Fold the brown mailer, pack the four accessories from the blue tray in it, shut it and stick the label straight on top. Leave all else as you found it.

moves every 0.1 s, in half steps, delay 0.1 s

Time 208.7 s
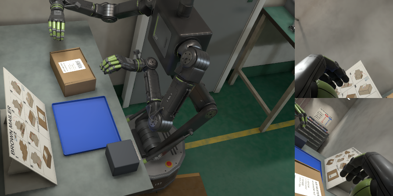C547 R448783585512577437514436424047t515516624i521578626m504578625r488578622l473581609e504784648 L505783541418547466545588515030t515476624i521431625m504431625r488431621l473428610e575806484

hold
hold
hold
hold
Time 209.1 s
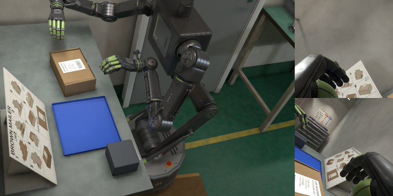C547 R448782586512577437514436424047t515516624i521578626m504578625r488578622l473581609e504783649 L505783540418547466545588515030t515476624i521431625m504431625r488431621l473428610e575806484

hold
hold
hold
hold
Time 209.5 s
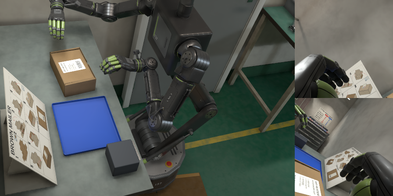C547 R448782586512577437514436424047t515516624i521578626m504578625r488578622l473581609e504783649 L505783541418547466545588515030t515476624i521431625m504431625r488431621l473428610e575806484

done
